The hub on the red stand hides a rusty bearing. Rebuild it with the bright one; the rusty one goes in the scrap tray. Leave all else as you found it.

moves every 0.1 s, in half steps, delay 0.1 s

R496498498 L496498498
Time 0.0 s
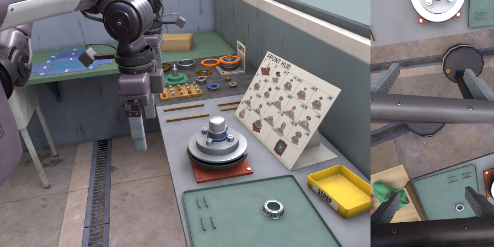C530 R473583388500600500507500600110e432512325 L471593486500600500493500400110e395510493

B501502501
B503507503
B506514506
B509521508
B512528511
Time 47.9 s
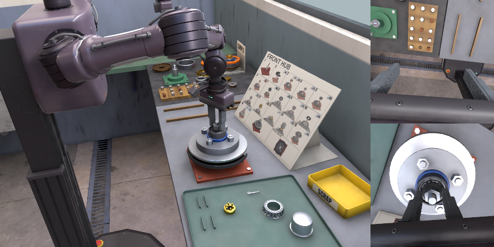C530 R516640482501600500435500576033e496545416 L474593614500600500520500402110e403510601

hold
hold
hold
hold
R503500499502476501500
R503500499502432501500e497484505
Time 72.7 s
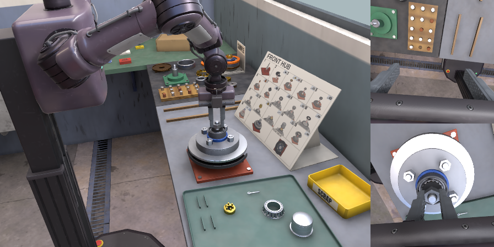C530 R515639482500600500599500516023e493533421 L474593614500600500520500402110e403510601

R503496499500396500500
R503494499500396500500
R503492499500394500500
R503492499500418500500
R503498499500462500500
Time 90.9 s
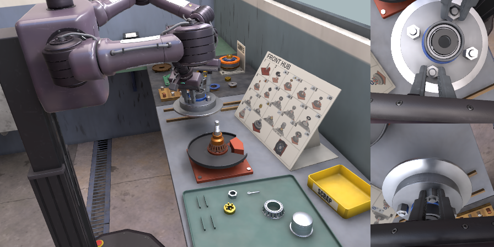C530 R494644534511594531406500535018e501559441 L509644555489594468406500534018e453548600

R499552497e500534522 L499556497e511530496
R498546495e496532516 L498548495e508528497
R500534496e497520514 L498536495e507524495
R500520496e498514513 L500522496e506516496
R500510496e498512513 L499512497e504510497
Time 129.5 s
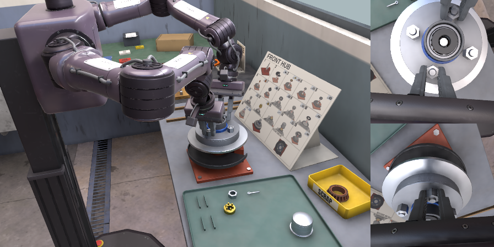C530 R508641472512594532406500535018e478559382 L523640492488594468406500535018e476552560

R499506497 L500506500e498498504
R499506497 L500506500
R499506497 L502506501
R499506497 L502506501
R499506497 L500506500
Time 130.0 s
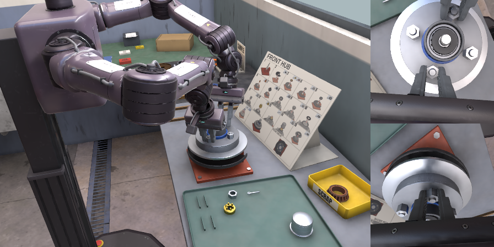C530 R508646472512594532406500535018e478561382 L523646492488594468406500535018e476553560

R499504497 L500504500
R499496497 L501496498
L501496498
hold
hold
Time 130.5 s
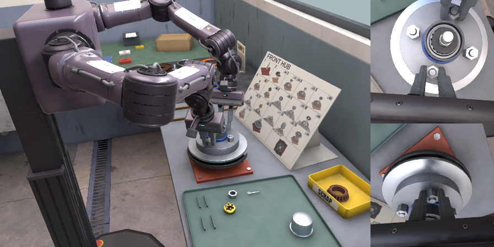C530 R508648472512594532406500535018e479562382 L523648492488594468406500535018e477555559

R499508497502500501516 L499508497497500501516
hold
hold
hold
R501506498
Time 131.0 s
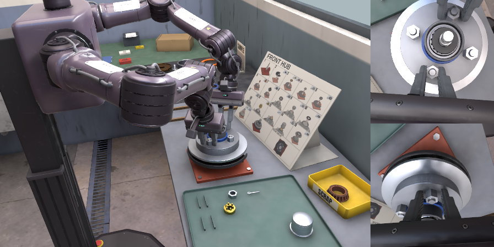C530 R508649472512594533406500535034e479563382 L523648492488594467406501535026e477556559

hold
hold
L500506500502500501500
R499496497 L500496500
R499478497 L500480500
R502460496498498499506 L501454503
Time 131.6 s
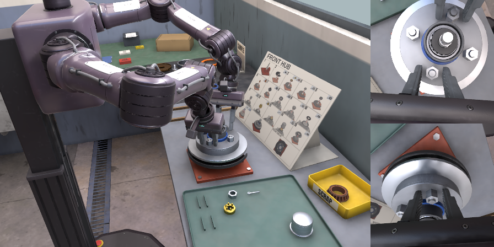C530 R508648472512594533406500535034e478562382 L522648492488594467406500535034e477555559

R504450493496492498500e494474495 L499434506
R508458484493482496500e493472492 L490436520500500500540
R514480471490468493500e491482491 L481456542500500500540
R518496460485450490500 L470476563499500502540
R523502449479436487500 L464486580499500502540
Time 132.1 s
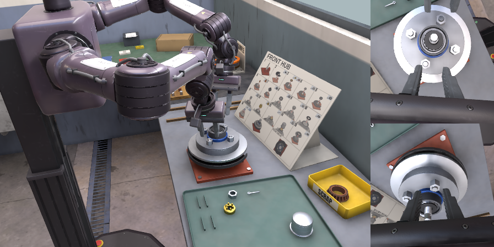C530 R510639468511595529401506516040e477557381 L519634499489594467406501535037e472546571

R526506439477428488500 L455496589502500501540
R527506438479424489500 L455494589500500500540e447486587
R527506438478420491500 L455494589499502502537e441484582
R527504438479420494500 L455496589
R526508439479420496500e503484504 L457496586502500501500
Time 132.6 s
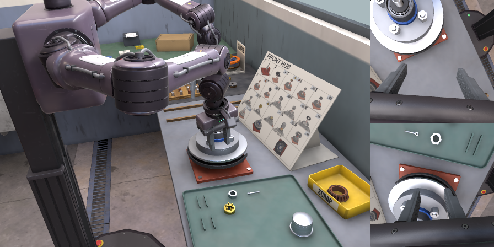C530 R516640452505599514417512446040e477555381 L506632524488594467407501536100e458544594

R526514444483420498500e506484510 L460494579
R523530451485420499500 L468496564
R518550460488420501500 L479496546
R514566471493424501500 L490498524
R510576485496430500500 L498498508
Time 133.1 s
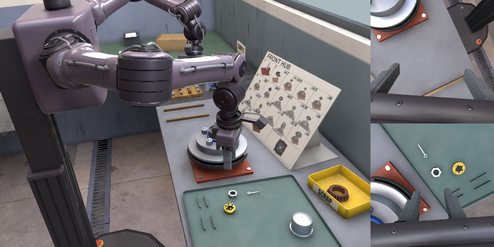C530 R521649439500600502478502403040e480555384 L496631542489594467406501535110e446544605

R504570493498444499500
R501550498500464500500
R503530499501480498500
R503512499501492498500
hold
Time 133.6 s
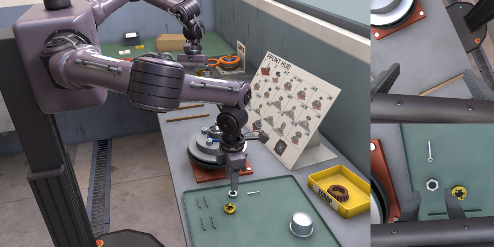C530 R522664437500600500516500401040e483559387 L496631543488594467407501536110e446543605

R503498499500500500500
hold
R504508500e503494504
R505522498
R505534498
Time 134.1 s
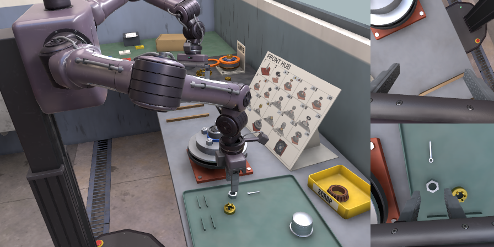C530 R522666437500600500516500401040e484558388 L496631543488594467407501536110e446543605

R505538498
R505532498
R503526499
R503518499
R503508499
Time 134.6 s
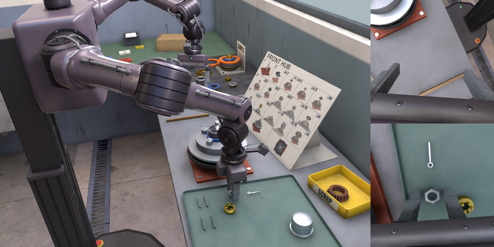C530 R523674437500600500516500401040e486562390 L496631543488594467407501536110e446543605

R503502499499500502500
hold
R503498499500500500500
R501500498500500500475
R504500497
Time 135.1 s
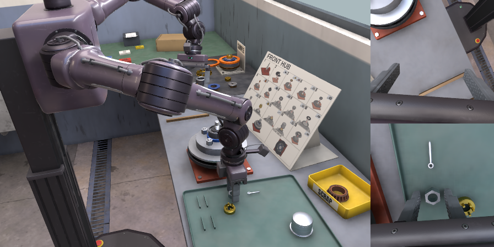C530 R522674438500600500516500401040e486562391 L496631543488594467407501536110e446543605

hold
hold
hold
hold
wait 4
R503482499500484500500
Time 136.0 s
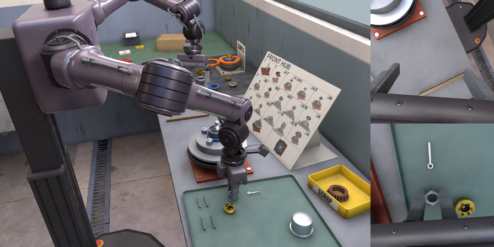C530 R523674437500600500516500401023e486562391 L496631543488594467407501536110e446543605

R503464499500468500500e488492480
R501442498500450500500
R501424498502432501500
R503412499502422501500
R503410499499418502500 L503500499
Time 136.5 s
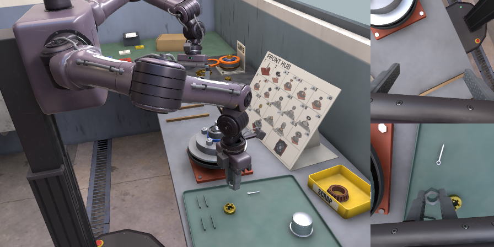C530 R523660437500600501558500418023e482556386 L496631543488594467407501536110e446544605

R503410499499416502500e486450493
R504412502499416502500e485446495
R502420510500416500500e488454501
R498430521500416500500
R498446535499416502500
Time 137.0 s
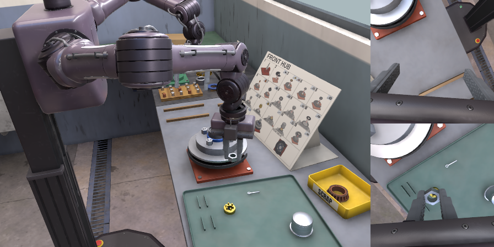C530 R522638439500600500597500477023e479545385 L496632543488594467407501535110e446543605

R495460549499416502500
R493476566500416500500
R493488577500416500500
R491496585502416501500e530472560
R489498589502416501500
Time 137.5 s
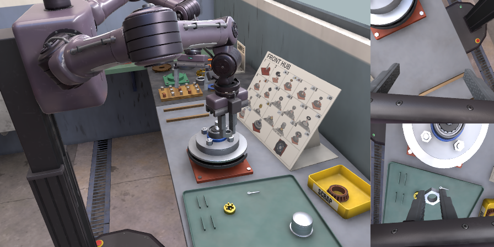C530 R520628457500600500579500562023e486536398 L496631543488594467407501536110e446543605

R488498586502418501500
R490500582502420501500
R493500572500432500500e508454578
R494502557500448500500e480408593
R497508532500468500500e472418578
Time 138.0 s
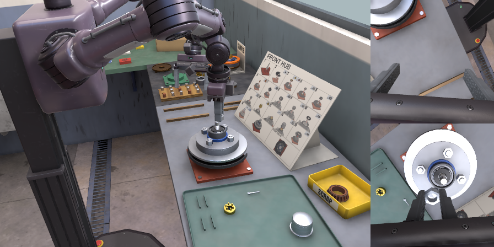C530 R516628479500600500518500598023e489524420 L496632543488594467407501536110e446543605

R498516513502484501500e486462545
R502516501502494501500e497488519
hold
hold
hold
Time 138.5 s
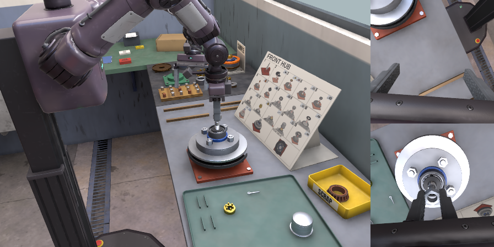C530 R516631482500600500507500600023e488520426 L496631543488594467407501536110e447543604

hold
hold
R503506499
R500512500
R500516500
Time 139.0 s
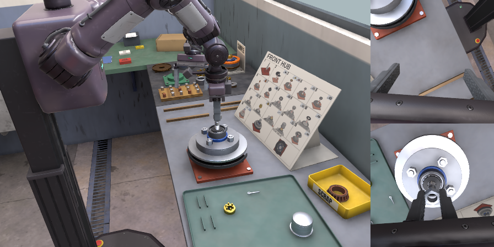C530 R516632483500600500507500600023e488520426 L496631543488594467407501535110e446543604

R503518499
R503518499
R503520499
R503524499
R504532497502506501500
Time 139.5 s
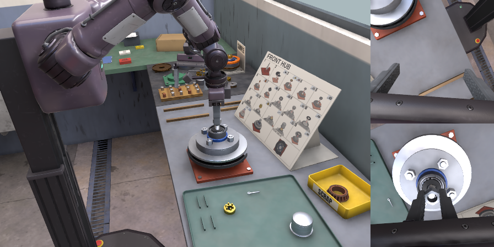C530 R515635483500600500507500600023e489522428 L496631543488594467407501536110e447543604

R504532497502544501500
R503532499501584503500
R503530499501602503500e522552471
R504502500502606501500e514542467
R504502500501606498500
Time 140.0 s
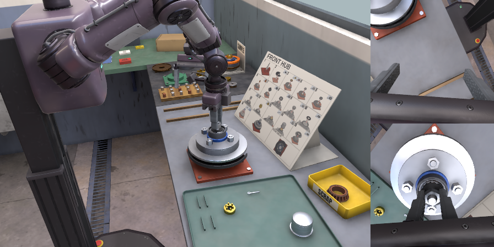C530 R515639483500600499564501577023e493532423 L496632543488594467407501536110e447543604

R504502500501606498500
R504502500501606498500
R504502500501606498500
R503502499501606498500
R503502499501604498500e504516493
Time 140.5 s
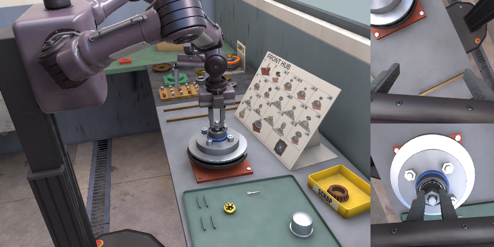C530 R516639483500600500599500487023e495539419 L496631543488594467407501536110e446543604

R503502499500606500500
R503502499500606500500e502510496
R503502499500606500500
R500502500500606500500
R500502500500606500500
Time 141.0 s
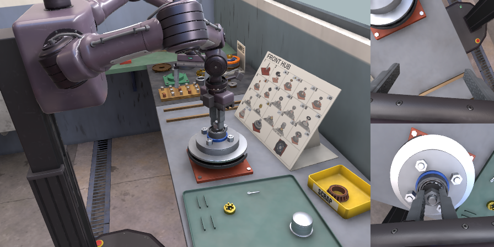C530 R516640483500600500551500414023e496542417 L496631543488594467407501536110e446543605

R500500500500604500500e502506501
R500500500500604500500e500496504
R500500500500604500500e499492506
R501500503500606500500
R501500503500606500500e501498507
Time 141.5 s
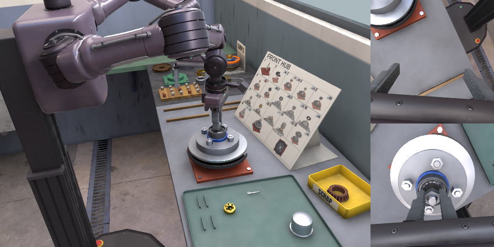C530 R516640482500600500446500416023e496545416 L496631543488594467407501536110e446543605

R501500503500606500500e500490509
R501500503500606500500
R501500503500604500500e500496504
R503500504500604500500e500494504
R503502504500606500500e502502505
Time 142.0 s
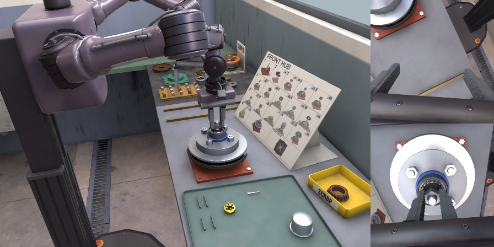C530 R515640482500600500400500501023e496544416 L496631543488594467407501536110e446543605

R503502504502606501500e500496504
R503500504502604501500
R503500504500598500500
R504500502502562501500e501508498
hold
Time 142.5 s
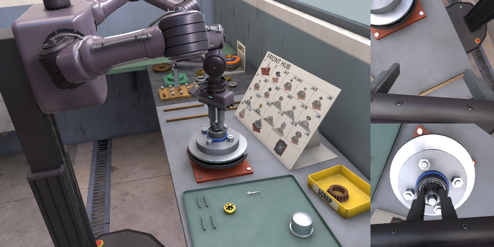C530 R515640482500600500442500581023e497546416 L496631543488594467407501535110e446543605

hold
R505500503
R505500503500500500510
hold
hold
